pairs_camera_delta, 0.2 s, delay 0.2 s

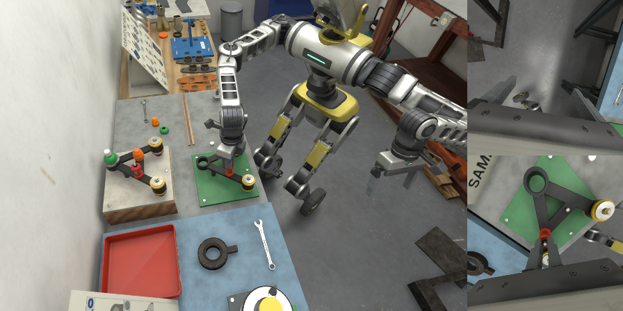R -13 25 895, -4 63 78, 39 -70 59, 11. L 440 93 753, 2 80 59, -98 15 -16, 110. Base. Camera 836, 3 -63 -78

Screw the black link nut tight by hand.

R: position x=+0 y=+0 z=+0 rotation rx=-1.6 ry=+29.3 rz=+36.1 grip=+10 | L: position x=+0 y=+0 z=+0 | base forward=+0 left=+0 turn_left=+0.0
